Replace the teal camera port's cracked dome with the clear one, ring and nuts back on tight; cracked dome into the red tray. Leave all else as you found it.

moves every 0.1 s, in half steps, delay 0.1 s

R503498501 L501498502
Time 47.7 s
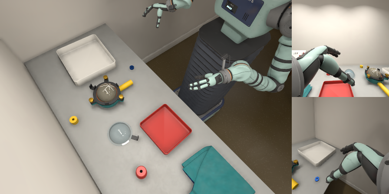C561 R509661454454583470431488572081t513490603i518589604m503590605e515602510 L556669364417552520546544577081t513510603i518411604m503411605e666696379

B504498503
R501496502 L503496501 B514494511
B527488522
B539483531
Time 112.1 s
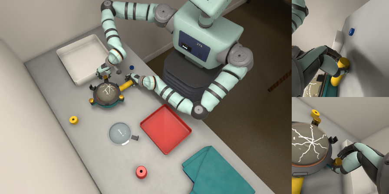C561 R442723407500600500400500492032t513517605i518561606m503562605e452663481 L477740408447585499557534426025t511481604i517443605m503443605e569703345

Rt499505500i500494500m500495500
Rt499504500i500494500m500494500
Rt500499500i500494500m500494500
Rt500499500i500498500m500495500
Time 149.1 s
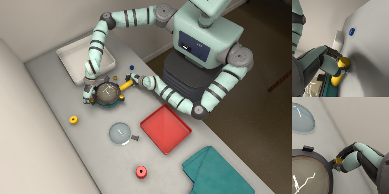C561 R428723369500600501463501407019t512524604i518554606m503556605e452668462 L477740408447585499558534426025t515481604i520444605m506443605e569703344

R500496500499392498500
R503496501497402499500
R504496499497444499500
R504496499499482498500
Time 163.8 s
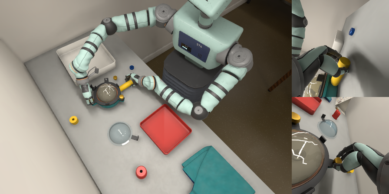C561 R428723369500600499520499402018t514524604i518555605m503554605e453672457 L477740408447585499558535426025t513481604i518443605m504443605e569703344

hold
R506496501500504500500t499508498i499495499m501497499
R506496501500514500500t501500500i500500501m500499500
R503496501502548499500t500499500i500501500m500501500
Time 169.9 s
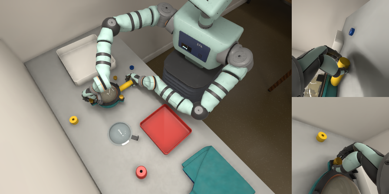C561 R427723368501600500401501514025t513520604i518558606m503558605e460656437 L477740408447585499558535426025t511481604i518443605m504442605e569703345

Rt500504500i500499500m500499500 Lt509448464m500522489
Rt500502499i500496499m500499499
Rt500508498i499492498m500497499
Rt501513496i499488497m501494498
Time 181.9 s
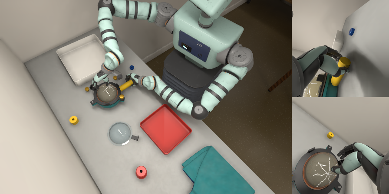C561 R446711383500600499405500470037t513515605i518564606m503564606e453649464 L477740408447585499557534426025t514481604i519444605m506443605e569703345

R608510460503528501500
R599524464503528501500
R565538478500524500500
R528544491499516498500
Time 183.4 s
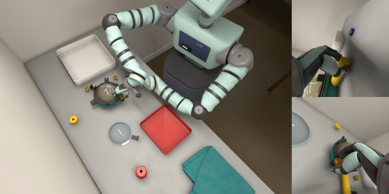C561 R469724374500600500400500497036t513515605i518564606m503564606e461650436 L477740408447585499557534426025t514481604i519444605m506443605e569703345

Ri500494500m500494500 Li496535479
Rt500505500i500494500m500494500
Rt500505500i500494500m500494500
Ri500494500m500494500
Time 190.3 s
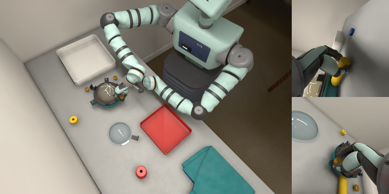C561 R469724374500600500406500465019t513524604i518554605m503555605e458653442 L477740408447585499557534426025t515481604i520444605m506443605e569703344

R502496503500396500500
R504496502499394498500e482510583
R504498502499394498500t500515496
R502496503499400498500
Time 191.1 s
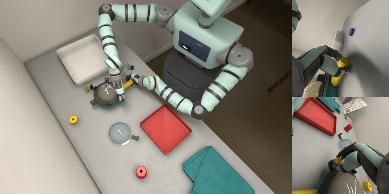C561 R469724375499600501527501404019t513524604i519555605m504556604e451659466 L477740408447585499557534426025t515481604i520444605m506443605e569703345

R502496499499400498500
R503496501499396498500
R503496501499396498500
R502496499500418500500
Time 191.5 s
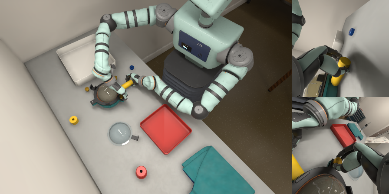C561 R469724375500600500586500448019t513524604i518555605m504556604e452668459 L477740408447585499557534426025t515481604i520444605m506443605e569702345

R504496499500460500500
hold
hold
R503496501500502500500t500511497i499492498m500496499
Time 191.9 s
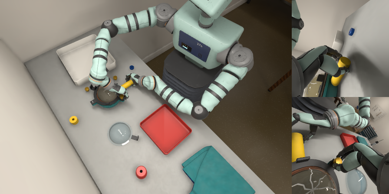C561 R469724375500600500596500473019t513524604i518554605m504555604e454671450 L477740408447585499557534426025t515481604i520444605m506443605e569702345

R503496501500512500500t500504499i500497499m500499500
R503496501501548502500t500499500i500501500m500501500
R503496501501584502500t500499500i500501500
R503496501500600500500t500498500i500502500m500502500e486470568
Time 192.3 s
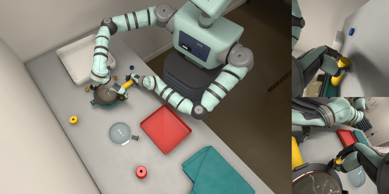C561 R469724375499600501587501450021t513522604i519556605m504557605e453670454 L477740408447585499557534426025t515481604i520444605m506443605e569702345

R503498501498602501500t500498500i500502500m500502500
R503498501498600501500t500495500i500505500m500505500
R503496501497596499500i499505500m500505500
R506496501497592499500m500503500
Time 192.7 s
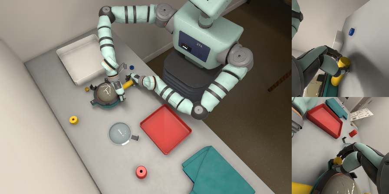C561 R469724375499600501528502404028t513519604i519560605m504560605e451662466 L477740408447585499557534426025t515481604i520444605m506443605e569703344

R506496498500592500500i499501500
R503494498498596501500
R502494496497600502500
R502494496498604501500
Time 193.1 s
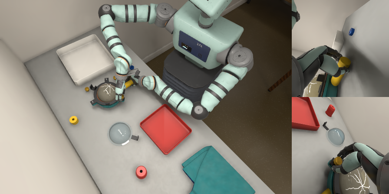C561 R469724375501600501458501409032t513517604i518562605m504562605e452658464 L477740408447585499557534426025t515481604i520444605m506443605e569703344

R502496499501604502500e519488414
R502496499502604503500
R502496499501602504500
R502494499501576504500
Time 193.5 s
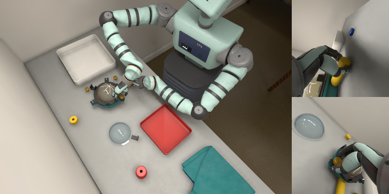C561 R469724375502600499406501465032t513517604i518562605m504562605e455656448 L477740408447585499557534426025t515481604i520444605m506443605e569703344

R502494499502534503500
R501496502501508502500
hold
R503496501t500501500i500499500
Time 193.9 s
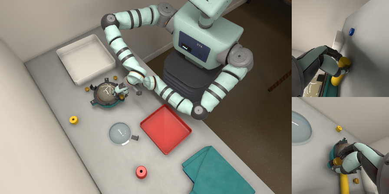C561 R469724375500600499401500489032t513517604i518562605m504562605e459653439 L477740408447585499557534426025t515481604i520444605m506443605e569703344

Rt500505500i500495500m500496500
hold
R504498499t500505500i500494500m500496500
Rt500504500i500494500m500496500
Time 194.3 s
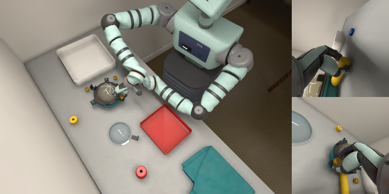C561 R469724375500600500401500489025t513521604i518558605m504559605e459653439 L477740408447585499557534426025t515481604i520444605m506443605e569703344

Rt500504500i500494500m500496500
Rt500499500i500500499m500496501
Rt500501500i500497499m500501500
Rt500508498i500493498m500499499
R503496501500472500500t501514496i499489497m500497498
R503496501500430500500t501512497i499490498
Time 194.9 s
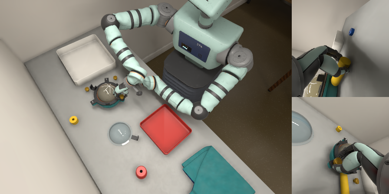C561 R469724374500600500401500489021t513522605i518555605m504557605e459653439 L477740408447585499557534426025t515481604i520444605m506443605e569703344

R502496503500406500500t501512497e468528580
R502496503500398500500t501513496i500489497m500496499
R502496503500394500500t500515495i500488496
R502496503498394501500t500516495
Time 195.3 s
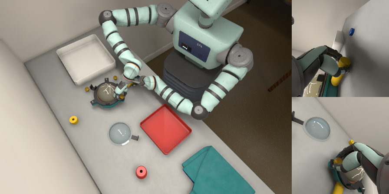C561 R469724374500600501426501433019t514523604i518554606m503556605e453658454 L477740408447585499557534426025t515481604i520444605m506443605e569703344

R502498503497398499500
R502496503499404498500
R501496502499408498500
R498496501500410500500e498526501
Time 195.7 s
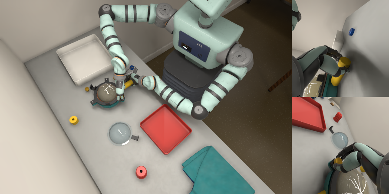C561 R470724375500600501485501401018t513524604i519554606m503556605e451659466 L477740408447585499557534426025t515481604i520444605m506443605e569703344

R499496498498410501500
R500496500499404498500
R500496500499398498500
R502496499499396498500
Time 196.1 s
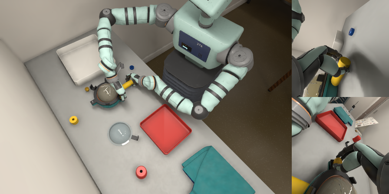C561 R469724375499600501559501419018t513524604i519554606m503556605e451666464 L477740408447585498557534426025t515481604i520444605m506443605e569703344

R502496499499402498500
R503496498500438500500
hold
hold
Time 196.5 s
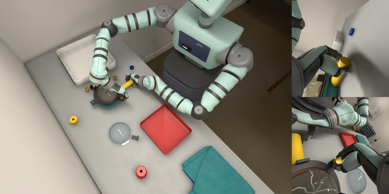C561 R469724375500600499596500472018t514524604i519554606m503555605e454672451 L477740408447585499557534426025t515481604i520444605m506443605e569703344

hold
R503496501500502500500t500512497i499491498
R503496501500512500500t500504499i499497499m500499499
R503496501501548502500t500499500i500501500m500501500
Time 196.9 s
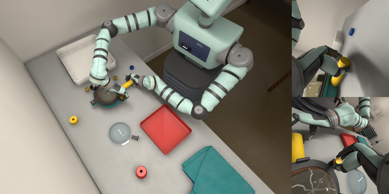C561 R469724375500600500596500473018t514524604i519554606m503555605e454672451 L477740408447585498557534426025t515481604i520444605m506443605e569703344

R503496501501584502500t500499500m500501500e485480559
R503496501500600500500t500498500i500502500m500502500
R503496501497602499500t500498500i500502500m500503500
R503496501498600501500t500495500i500506500m500506500
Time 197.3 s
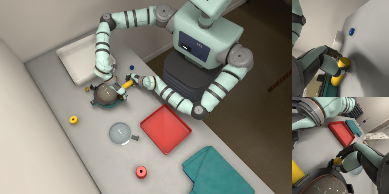C561 R469724375499600501569501427022t513522604i519556606m503557605e452668462 L477740408447585498557534426025t515481604i520444605m506443605e569703344

R503496501500596500500i499506499m500505500
R504496499499592498500i499505499m500502500
R504496499497592499500i499502499
R503496498498596501500i499500500
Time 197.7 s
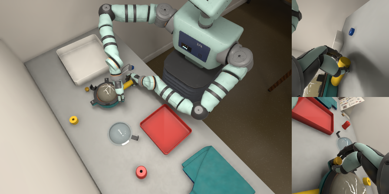C561 R469724375500600502511502401032t513518604i518562605m503562605e451659467 L477740408447585499557534426025t515481604i520444605m506443605e569703344

R502494496499602503500i500499500
R502494496499604503500t499500500
R503496498499604503500e519486414
R502496499501604504500
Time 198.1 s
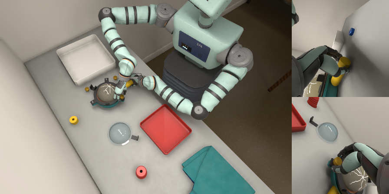C561 R469724375502600500441501419033t513517604i518562605m503562605e453659457 L477740408447585498557534426025t515481604i520444605m506443605e569703344

R500494500502602503500
R503494501502576503500
R503494501502534503500
hold
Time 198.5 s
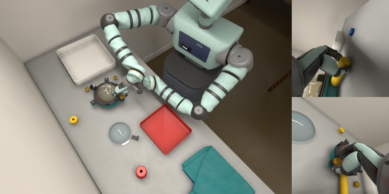C561 R469724375501600499401501486032t512517604i518562605m503562605e458654440 L477740408447585499557534426025t515481604i520444605m506443605e569703344

hold
hold
R503498501t500505500i500496500m500496500
R503498498
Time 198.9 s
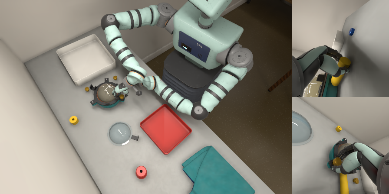C561 R469723375500600500401500489032t512517604i518562605m503562605e459653439 L477740408447585499557534426025t515481604i520444605m506443605e569703344

Rt500505500i500496500m500496500
Rt500504500i500496500m500496500
Rt500499500i500496500m500496500
Rt500499500i500496500m500496500
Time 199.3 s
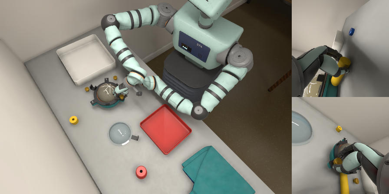C561 R469724374500600500401500489023t512522605i518557605m503556605e459653438 L477740408447585499557534426025t515481604i520444605m506443605e569703344

Ri500496500m501500500
R502496503500494500500t500503500i500499500m500499500
R504498502500456500500t501510498i500496499m500498499
R506498501500416500500t501515496i499493497m500495498
R502496503500400500500t501515496i499491497e468528588
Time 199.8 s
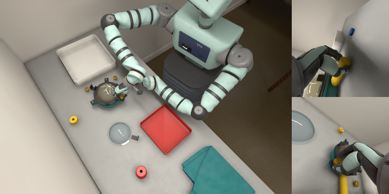C561 R469724374500600500403500475021t513522605i518555605m503555605e457655442 L477740408447585499557534426025t515481604i520444605m506443605e569703344

R502496503497396499500t501515496i499491497m501494498
R502496503497396499500
R502496503500394500500t499514495
R502496503500398500500
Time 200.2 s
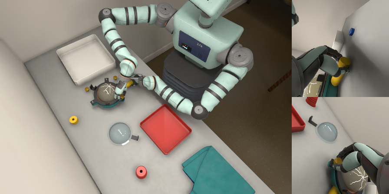C561 R469724375500600501447501415019t514523604i517554605m504555605e452660460 L477740408447585499557534426025t515481604i520444605m506443605e569703345

R501496502499402498500
R498496501497406499500
R498496501497406499500e498540494
R500496500499402498500
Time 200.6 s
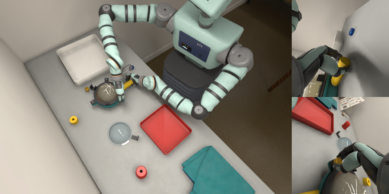C561 R469724375499600501519501402019t514524604i517555605m504555605e451660467 L477740408447585499557534426025t515481604i520444605m506443605e569703345

R500496500499398498500
R500494500499396498500
R500494500499396498500t497513496i500490497
R502494499499422498500
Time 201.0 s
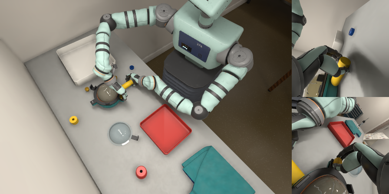C561 R469724375499600500575501434019t514524604i517555605m504555605e452670458 L477740408447585498557534426025t515481604i520444605m506443605e569703344

R503494498500464500500
hold
R503494501
Ri499491498
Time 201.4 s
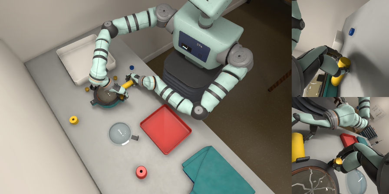C561 R469724375500600500596499474019t513523604i518554605m504555605e454672450 L477740408447585498557534426025t515481604i520444605m506443605e569703344

Rt499506499i500496499m500497499
R503496501500506500500t501500500i500500499m500499500
R503496501500534500500t500499500i500501500m500501500
R502496499501572502500t500499500i500502500m500502500e486484553
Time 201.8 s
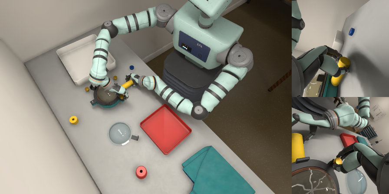C561 R469724375501600500596499472020t513522604i519555605m504555605e454672451 L477740408447585499557534426025t515481604i520444605m506443605e569703344

R503496501501596502500t500498500i500502500m500503500
R503496501498602501500t500497500i500503500m500504500
R503496501498600501500t500496500i499505500m500504500
R504494499497596499500i499505500
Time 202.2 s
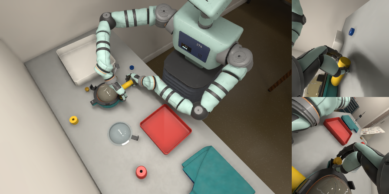C561 R469724375499600501560501420025t513520604i519558605m504559605e451667464 L477740408447585498557534426025t515481604i520444605m506443605e569703344

R506494501497594499500i499503500m500502500
R507496500500594500500
R506496498498596501500
R502496496498600501500t500499500
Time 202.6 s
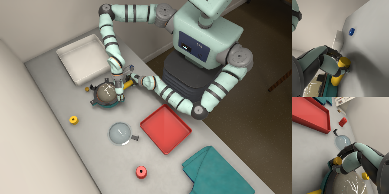C561 R469724375500600502492502400032t513518604i518562605m504562605e451659466 L477740408447585499557534426025t515481604i520444605m506443605e569703344

R501494497498602501500
R502494499499602503500
R503494498499604503500e524482408
R503496498502604503500
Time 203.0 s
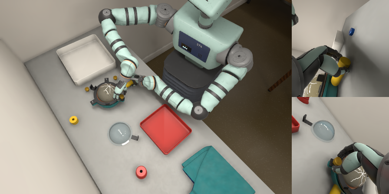C561 R469723375502600500425501434033t513517604i518562605m504562605e453659455 L477740408447585499557534426025t515481604i520444605m506443605e569703344

R502496499502590503500
R503494501502550503500
R503494501502516503500
hold
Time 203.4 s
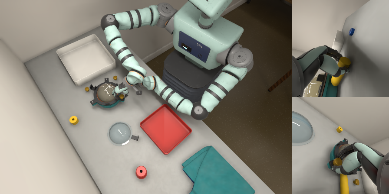C561 R469723374501600499401501488033t513517604i518562605m504562605e459654440 L477740408447585499557534426025t515481604i520444605m506443605e569703344

hold
R506496501500500500500t500503500i500497500m500496499
Rt500504500i500496500m500495500
Rt500504500i500496500m500495500
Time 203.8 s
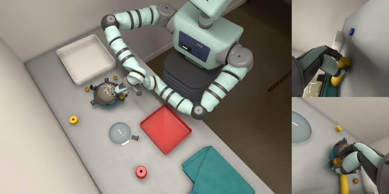C561 R469723374500600500401500490032t513517604i518562605m504561605e459654439 L477740408447585499557534426025t515481604i520444605m506443605e569703344

R503498501t500504500i500496500m500496500
Rt500503500i500496500m500495500
Rt500503500i500496500m500499500
Rt500499500i500498500
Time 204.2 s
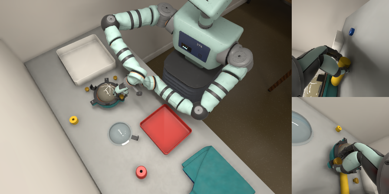C561 R469723374500600500401500490022t513522604i518557605m504556606e459654439 L477740408447585499557534426025t515481604i520444605m506443605e569703344

R503496501500494500500t500505499i500498499m500498499
R503496501500456500500t501511497i500494498m500496498
R506498501500416500500
R505496504500400500500m500495498e468530588
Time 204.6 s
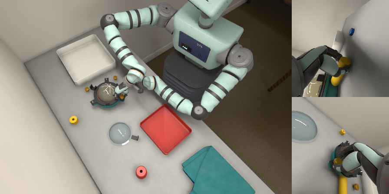C561 R469723374500600500405500467020t513523604i518555605m503556605e457655442 L477740408447585499557534426025t515481604i520444605m506443605e569703344

R502496503500396500500t500511497i500493498
R502496503499394498500t500512497i499492498m500494498
R502496503499394498500t499513496
R502498503499398498500t499514496i499491498m501494498e494494548
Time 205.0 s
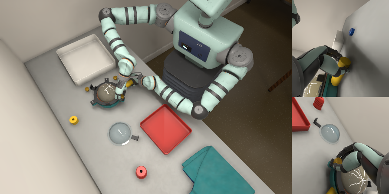C561 R470723375500600501456501410019t514524604i518555605m503555605e452660460 L477740408447585499557534426025t515481604i520444605m506443605e569703345

R502498503497402499500
R501496502497404499500
R500496500500406500500
R500496500499404498500
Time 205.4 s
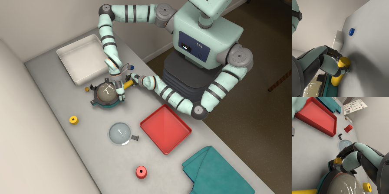C561 R470723375499600501520501402019t514524604i517555605m504556605e451660467 L477740408447585498557534426025t515481604i520444605m506443605e569703344

R500496500499398498500
R500496500499396498500
R502496499499396498500
R502496499500422500500
